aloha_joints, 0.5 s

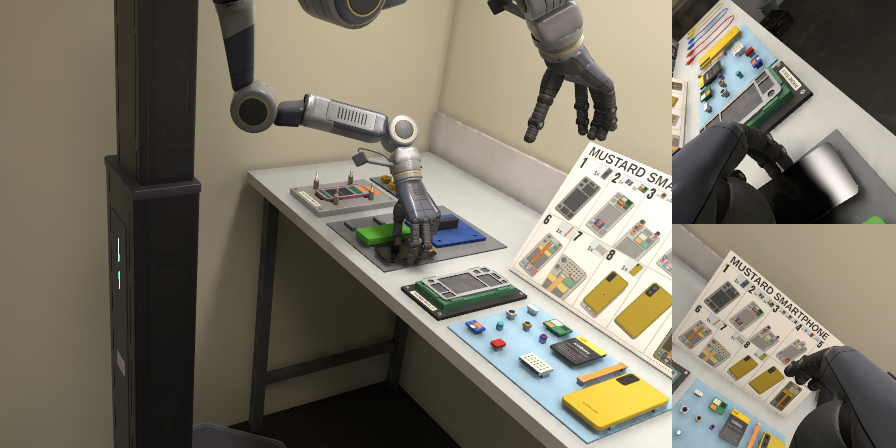R joints -6 102 87 118 -67 -100 -110, 355 -416 381, 0 0 -100, 100 0 0, 96, tips 15 -12 123, 21 106 124, 4 106 125, -13 107 122, -28 104 102. L joints -28 19 0 61 38 -69 -79, 385 -81 17, -1 -2 -100, 10 99 -2, 53, tips 15 -12 125, 24 -81 126, 7 -81 125, -10 -40 66, -22 -39 59. Torso joints 752. Base. Camera -490 -1119 679, 51 75 -42, 85 -51 10
[-0.486, 0.323, -0.001, 1.065, 0.665, -1.198, -1.372, 0.55, 0.015, -0.012, 0.125, 0.024, -0.081, 0.126, 0.007, -0.081, 0.125, -0.010, -0.040, 0.066, -0.022, -0.039, 0.059, -0.102, 1.783, 1.523, 2.060, -1.177, -1.752, -1.919, 1.00, 0.015, -0.012, 0.123, 0.021, 0.106, 0.124, 0.004, 0.106, 0.125, -0.013, 0.107, 0.122, -0.028, 0.104, 0.102, 0.752, 0.000, 0.000, 0.000]

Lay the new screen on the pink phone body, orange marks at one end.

[-0.488, 0.326, -0.002, 1.066, 0.664, -1.199, -1.366, 0.39, 0.015, -0.017, 0.125, 0.024, -0.079, 0.126, 0.007, -0.079, 0.125, -0.010, -0.040, 0.061, -0.021, -0.040, 0.055, -0.101, 1.783, 1.523, 2.060, -1.177, -1.752, -1.919, 1.00, 0.015, -0.012, 0.123, 0.021, 0.106, 0.124, 0.004, 0.106, 0.125, -0.013, 0.107, 0.122, -0.028, 0.104, 0.102, 0.752, 0.000, 0.000, 0.000]
